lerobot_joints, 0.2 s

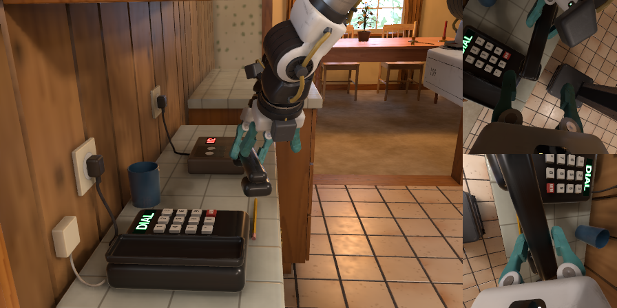R joints 1 55 21 97 -33 6 -65, 536 -7 906, 35 28 -89, 89 19 41, 36. L joints 34 48 36 106 11 29 -93, 490 109 967, 13 -50 -86, -97 -26 0, 72. Torso joints 749. Camera 498 788 1198, 8 -94 -34, -100 -8 -2
{"right_j1.pos": 1.2, "right_j2.pos": 55.4, "right_j3.pos": 20.9, "right_j4.pos": 97.3, "right_j5.pos": -32.8, "right_j6.pos": 6.5, "right_j7.pos": -65.3, "right_grip.pos": 50, "left_j1.pos": 33.6, "left_j2.pos": 48.3, "left_j3.pos": 35.7, "left_j4.pos": 105.8, "left_j5.pos": 10.7, "left_j6.pos": 28.8, "left_j7.pos": -93.3, "left_grip.pos": 100, "t1.pos": 748.8}

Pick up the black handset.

{"right_j1.pos": -3.2, "right_j2.pos": 54.2, "right_j3.pos": 19.7, "right_j4.pos": 99.5, "right_j5.pos": -32.6, "right_j6.pos": 5.0, "right_j7.pos": -63.6, "right_grip.pos": 0, "left_j1.pos": 33.7, "left_j2.pos": 48.3, "left_j3.pos": 35.7, "left_j4.pos": 105.8, "left_j5.pos": 10.7, "left_j6.pos": 28.7, "left_j7.pos": -93.3, "left_grip.pos": 100, "t1.pos": 748.8}
